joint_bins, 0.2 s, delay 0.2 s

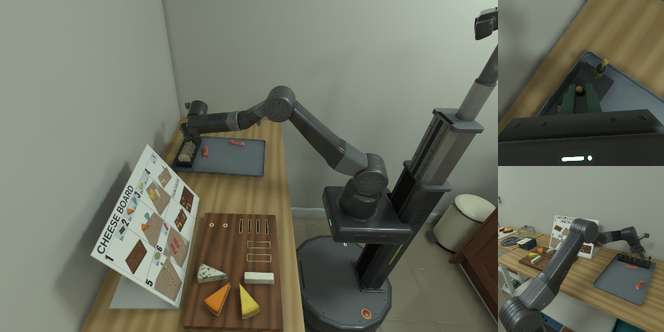R joints 14 64 41 -26 52 51, 809 -318 63, 33 -43 -84, -80 -60 0, 15. Torso joints 412. Base. Camera 516 774 782, 0 -78 -63, -100 -2 2

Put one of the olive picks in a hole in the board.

128 124 122 131 137 123 28 128 128 128 128
